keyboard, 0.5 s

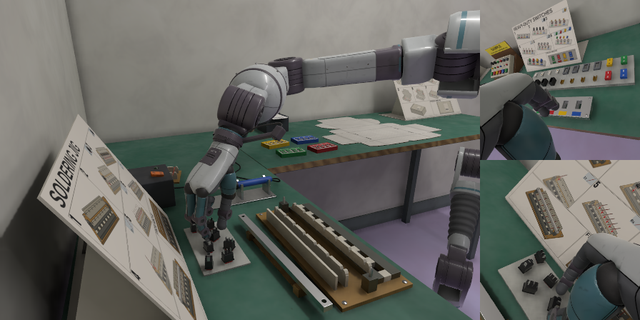R -63 337 577, 0 100 0, -67 0 -74, 11, tips 22 36 153, 23 80 154, 9 54 93. L 443 140 330, 0 100 0, 52 0 85, 119, tips 22 14 152, 30 -130 154, 6 -130 154. Camera 1174, -1 32 95, 100 3 0

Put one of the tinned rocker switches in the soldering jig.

R> x8 thumb 0 7 0 index 0 -3 0
